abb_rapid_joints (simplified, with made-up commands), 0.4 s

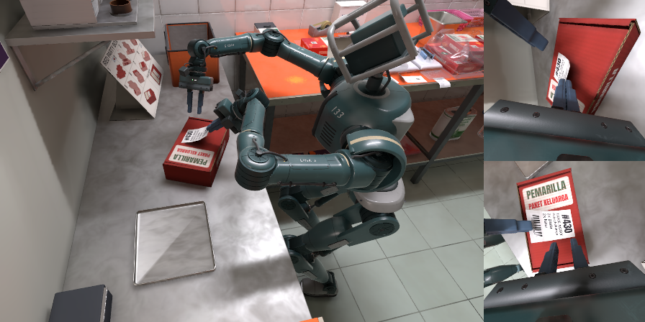R joints 104 24 -96 63 -58 77 -48, 585 -66 961, 4 46 -88, 100 -8 0, 25. L joints 99 20 -93 111 -130 85 -1, 514 1 939, 74 -7 -67, -66 6 -75, 0. Torso joints 269. Base. Camera 339 788 1588, 5 -70 -71, -99 -11 3
T_ROB_R: MoveAbsJ [103.8,23.8,-95.7,63.0,-58.4,76.6,-47.8], v10, fine, tool0;
T_ROB_R: g_MoveTo 24.9;
T_ROB_L: MoveAbsJ [98.8,19.8,-92.6,111.2,-130.4,85.1,-1.0], v10, fine, tool0;
T_ROB_L: g_MoveTo 0.1;
Set_torso [268.6];
Set_base [0.0,0.0,0.0];

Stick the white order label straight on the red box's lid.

T_ROB_R: MoveAbsJ [100.5,17.7,-96.7,60.2,-60.5,72.1,-45.7], v150, fine, tool0;
T_ROB_L: MoveAbsJ [96.7,19.5,-98.2,116.0,-141.0,85.7,6.6], v80, fine, tool0;
Set_torso [267.8];
Set_base [-0.1,0.0,0.0];
